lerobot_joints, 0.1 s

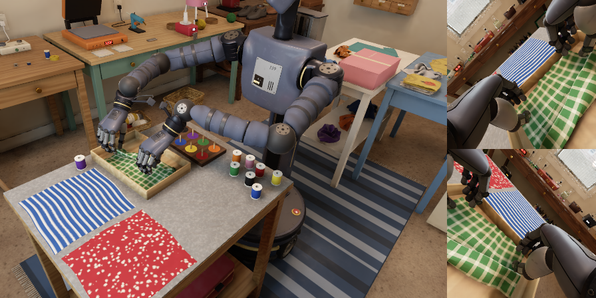R joints 67 42 -65 84 59 -54 19, 680 -197 839, 12 5 -99, 92 37 13, 19, tips 15 30 125, 21 63 125, 4 64 125, -13 63 122, -28 65 109. L joints 74 11 -79 80 34 -74 64, 650 -40 839, 13 -1 -99, -98 12 -13, 20, tips 16 -31 123, 21 -66 125, 4 -67 125, -13 -68 122, -28 -70 109. Torso joints 574. Base. Camera 1101 669 1525, -61 -53 -59, -69 72 7
{"right_j1.pos": 67.2, "right_j2.pos": 42.0, "right_j3.pos": -65.2, "right_j4.pos": 84.4, "right_j5.pos": 58.9, "right_j6.pos": -54.5, "right_j7.pos": 19.3, "right_grip.pos": 20, "right_thumb_x.pos": 15.4, "right_thumb_y.pos": 29.8, "right_thumb_z.pos": 124.5, "right_index_x.pos": 20.9, "right_index_y.pos": 63.1, "right_index_z.pos": 125.5, "right_middle_x.pos": 4.2, "right_middle_y.pos": 64.3, "right_middle_z.pos": 125.5, "right_ring_x.pos": -12.8, "right_ring_y.pos": 63.1, "right_ring_z.pos": 121.7, "right_little_x.pos": -27.8, "right_little_y.pos": 64.6, "right_little_z.pos": 109.5, "left_j1.pos": 74.4, "left_j2.pos": 10.9, "left_j3.pos": -78.6, "left_j4.pos": 80.4, "left_j5.pos": 34.3, "left_j6.pos": -73.8, "left_j7.pos": 63.9, "left_grip.pos": 21, "left_thumb_x.pos": 15.8, "left_thumb_y.pos": -31.4, "left_thumb_z.pos": 123.2, "left_index_x.pos": 21.2, "left_index_y.pos": -66.5, "left_index_z.pos": 124.9, "left_middle_x.pos": 4.0, "left_middle_y.pos": -67.3, "left_middle_z.pos": 125.0, "left_ring_x.pos": -12.8, "left_ring_y.pos": -68.0, "left_ring_z.pos": 121.6, "left_little_x.pos": -27.7, "left_little_y.pos": -70.3, "left_little_z.pos": 109.5, "t1.pos": 573.7, "forward.pos": 0.0, "left.pos": 0.0, "turn_left.pos": 0.0}

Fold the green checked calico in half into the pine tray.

{"right_j1.pos": 66.7, "right_j2.pos": 41.0, "right_j3.pos": -64.7, "right_j4.pos": 82.2, "right_j5.pos": 59.5, "right_j6.pos": -51.1, "right_j7.pos": 16.3, "right_grip.pos": 16, "right_thumb_x.pos": 15.4, "right_thumb_y.pos": 30.8, "right_thumb_z.pos": 124.5, "right_index_x.pos": 20.9, "right_index_y.pos": 62.1, "right_index_z.pos": 125.5, "right_middle_x.pos": 4.2, "right_middle_y.pos": 63.3, "right_middle_z.pos": 125.5, "right_ring_x.pos": -12.8, "right_ring_y.pos": 60.4, "right_ring_z.pos": 121.7, "right_little_x.pos": -27.8, "right_little_y.pos": 62.3, "right_little_z.pos": 109.5, "left_j1.pos": 74.1, "left_j2.pos": 11.1, "left_j3.pos": -78.8, "left_j4.pos": 79.2, "left_j5.pos": 32.6, "left_j6.pos": -70.9, "left_j7.pos": 63.1, "left_grip.pos": 26, "left_thumb_x.pos": 14.8, "left_thumb_y.pos": -26.4, "left_thumb_z.pos": 124.2, "left_index_x.pos": 21.2, "left_index_y.pos": -67.0, "left_index_z.pos": 125.1, "left_middle_x.pos": 4.0, "left_middle_y.pos": -67.5, "left_middle_z.pos": 125.2, "left_ring_x.pos": -12.8, "left_ring_y.pos": -68.0, "left_ring_z.pos": 121.6, "left_little_x.pos": -27.7, "left_little_y.pos": -70.1, "left_little_z.pos": 109.5, "t1.pos": 573.8, "forward.pos": 0.0, "left.pos": 0.0, "turn_left.pos": 0.0}
